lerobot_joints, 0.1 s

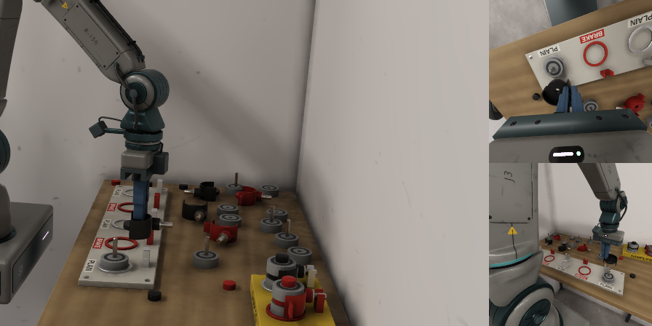R joints 9 4 -8 128 1 47 -8, 399 -104 109, 2 -1 -100, 17 99 -1, 4. Torso joints 464. Camera 534 -1403 543, 4 97 -24, 100 -2 8
{"j1.pos": 9.0, "j2.pos": 4.5, "j3.pos": -8.3, "j4.pos": 128.0, "j5.pos": 0.6, "j6.pos": 46.7, "j7.pos": -8.1, "grip.pos": 4, "t1.pos": 464.3}

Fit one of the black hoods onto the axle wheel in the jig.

{"j1.pos": 10.4, "j2.pos": 2.6, "j3.pos": -9.1, "j4.pos": 131.3, "j5.pos": 0.6, "j6.pos": 45.6, "j7.pos": -14.1, "grip.pos": 0, "t1.pos": 464.3}
